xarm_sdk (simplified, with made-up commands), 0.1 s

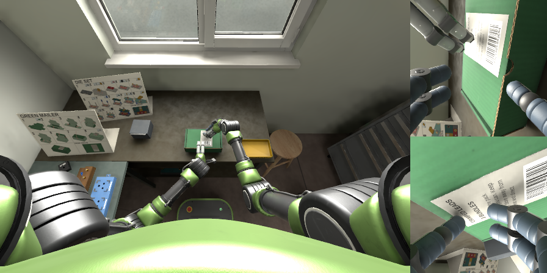R 576 -12 844, 6 62 -78, -95 28 15, 22, tips 0 -22 147, 12 17 146, -12 18 147. L 457 24 862, 90 -1 -45, -45 1 -90, 55, tips 0 37 146, 12 -35 147, -12 -35 146. Base. Head 0 62. Camera 96 -1 1688, 47 0 -88, 0 -100 0
right.set_servo_cartesian([575.5, -11.7, 843.5, 168.8, 37.0, -113.4])
right.set_gripper_position(151)
right.move_thumb(0.0, -22.2, 147.3)
right.move_index(11.5, 17.0, 146.2)
right.move_middle(-11.5, 17.6, 147.0)
left.set_servo_cartesian([457.4, 23.8, 862.3, -116.4, -0.1, -90.9])
left.set_gripper_position(370)
left.move_thumb(0.0, 37.0, 145.8)
left.move_index(11.5, -35.1, 146.9)
left.move_middle(-11.5, -35.0, 146.4)
base.move(0.0, 0.0, 0.0)
head.move(0.0, 62.0)

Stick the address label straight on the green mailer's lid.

right.set_servo_cartesian([561.7, -8.9, 849.2, 170.2, 37.5, -112.1])
right.set_gripper_position(195)
right.move_thumb(0.0, -28.0, 148.7)
right.move_index(11.5, 17.1, 146.2)
right.move_middle(-11.5, 17.9, 146.8)
left.set_servo_cartesian([456.4, 93.5, 885.3, -116.5, 0.0, -90.8])
left.set_gripper_position(405)
left.move_thumb(0.0, 39.3, 145.7)
left.move_index(11.5, -37.9, 146.7)
left.move_middle(-11.5, -37.8, 146.2)
base.move(0.1, -0.1, 0.0)
